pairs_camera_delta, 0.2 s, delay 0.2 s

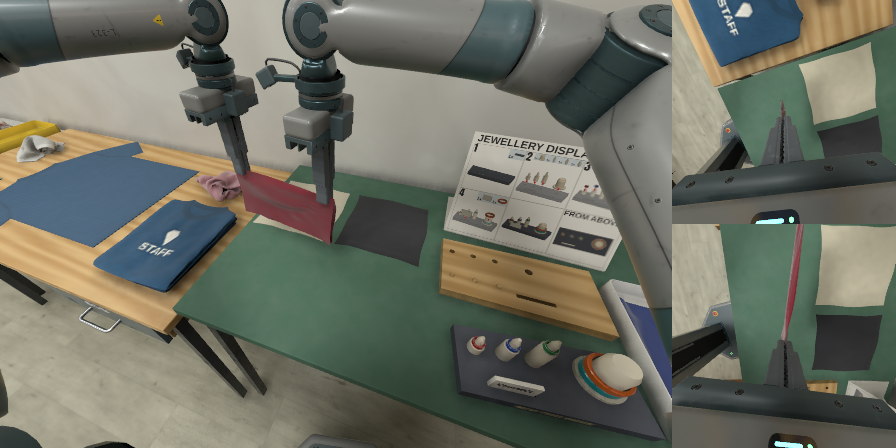R -21 -55 481, 0 73 68, 48 -60 64, 2. L -207 -124 555, -1 72 69, 48 -60 64, 2. Base. Head 7 43. Camera 567, 0 -73 -68

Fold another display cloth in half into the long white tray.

R: position x=+1 y=+0 z=+0 rotation rx=+0.0 ry=+0.0 rz=+0.0 grip=+1 | L: position x=+1 y=+0 z=+0 rotation rx=+0.1 ry=+0.0 rz=+0.1 grip=+1 | base forward=+6 left=+1 turn_left=-11.1
